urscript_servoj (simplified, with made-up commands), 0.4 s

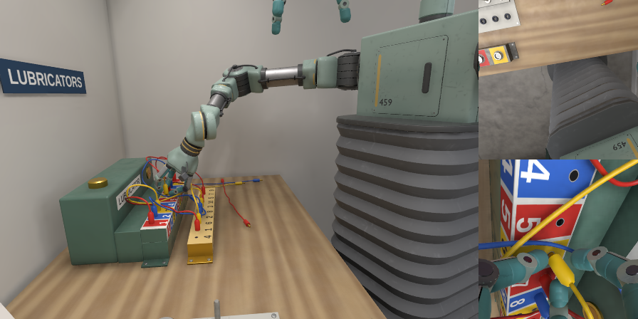R joints 91 46 -117 96 74 -83 129, 600 -385 109, 42 -39 -82, 64 -51 58, 24, tips 0 -19 146, 18 11 147, -18 11 147. L joints 130 8 -85 85 -98 129 -54, 383 -22 518, 0 0 -100, 0 -100 0, 142, tips 0 82 147, 71 -41 147, -71 -41 147. Torso joints 475. Base. Camera 713 440 384, -39 -89 -23, -91 40 -3
right: servoj([1.5820, 0.8049, -2.0412, 1.6691, 1.2875, -1.4554, 2.2498])
right: rq_move(211)
right: set_thumb([0.000, -0.019, 0.146])
right: set_index([0.018, 0.011, 0.147])
right: set_middle([-0.018, 0.011, 0.147])
left: servoj([2.2643, 0.1481, -1.4773, 1.4768, -1.7025, 2.2559, -0.9401])
left: rq_move(0)
left: set_thumb([0.000, 0.082, 0.147])
left: set_index([0.071, -0.041, 0.147])
left: set_middle([-0.071, -0.041, 0.147])
set_torso([0.475])
set_base([0.000, 0.000, 0.0000])

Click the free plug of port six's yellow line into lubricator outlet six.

right: servoj([1.6082, 0.8007, -1.9663, 1.4419, 1.6982, -1.3869, 1.8327])
right: set_thumb([0.000, -0.020, 0.147])
right: set_index([0.018, 0.010, 0.146])
right: set_middle([-0.018, 0.010, 0.147])
left: servoj([2.2644, 0.1493, -1.4765, 1.4786, -1.7022, 2.2557, -0.9388])
set_base([0.000, 0.000, 0.0004])
